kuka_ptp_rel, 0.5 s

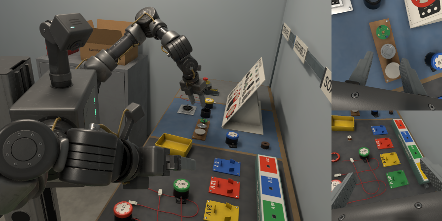R joints 73 105 -24 130 -56 41 -98, 349 -393 289, 58 61 -54, 81 -45 37, 110. L joints 134 25 -123 111 -73 10 32, 558 262 138, 34 20 -92, 68 -73 10, 46. Torso joints 594. Base. Camera 301 -847 633, 9 90 -43, 100 -8 4

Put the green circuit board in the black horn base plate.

R: PTP_REL {A1 -0.01, A2 0.00, A3 0.15, A4 0.01, A5 -0.05, A6 0.06, A7 0.07}
L: PTP_REL {A1 -5.26, A2 -4.35, A3 -8.12, A4 -12.56, A5 -0.03, A6 4.06, A7 2.48}
